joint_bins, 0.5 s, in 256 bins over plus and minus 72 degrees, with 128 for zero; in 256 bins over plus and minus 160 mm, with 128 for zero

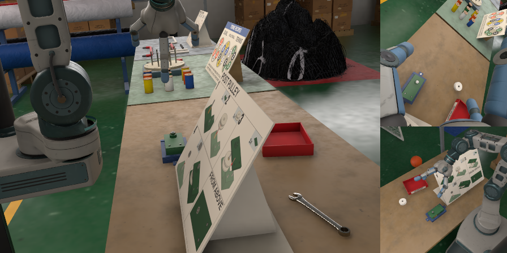R joints 67 -67 -10 120 -63 35 71, 395 104 334, 15 73 -67, 96 -26 -7, 142, tips 0 -80 158, 124 0 138, 0 81 158, -124 0 138. Torso joints 584. Base. Camera 176 -928 471, 24 91 -35, 96 -28 -8

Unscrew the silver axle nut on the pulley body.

118 114 113 149 168 127 146 162 128 142 128 128 128 128 128 115 128 128 128 128 128 128 128 128
